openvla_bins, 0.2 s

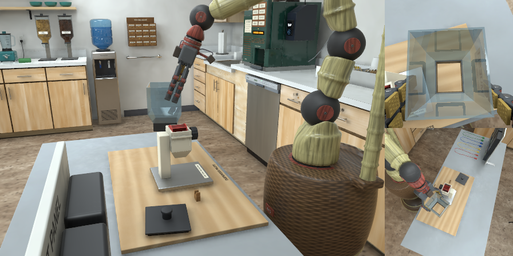R -71 -118 1148, -37 89 28, -3 -31 95, 105. Camera 496, -1 -95 -31

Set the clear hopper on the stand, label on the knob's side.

130 119 108 128 156 136 189
